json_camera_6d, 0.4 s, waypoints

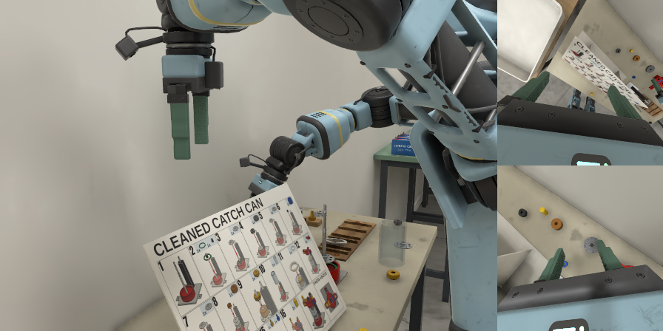R -2 146 1143, -49 87 2, -32 -19 93, 61. L -80 -33 638, 1 98 21, 10 -21 97, 110. Base. Camera 515, -2 -98 -21
{"right": {"position": [-0.002, 0.146, 1.143], "rotation": [-0.815, -0.445, -0.372, -0.317, -0.194, 0.928], "gripper": 0.061}, "left": {"position": [-0.080, -0.033, 0.638], "rotation": [-0.994, -0.012, 0.105, 0.105, -0.215, 0.971], "gripper": 0.110}, "base": [0.000, 0.000, 0.000]}

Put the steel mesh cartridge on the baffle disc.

{"right": {"position": [-0.024, 0.207, 1.176], "rotation": [-0.844, -0.473, -0.251, -0.169, -0.209, 0.963], "gripper": 0.061}, "left": {"position": [-0.080, -0.033, 0.638], "rotation": [-0.994, -0.010, 0.105, 0.105, -0.215, 0.971], "gripper": 0.110}, "base": [0.000, 0.000, 0.000]}
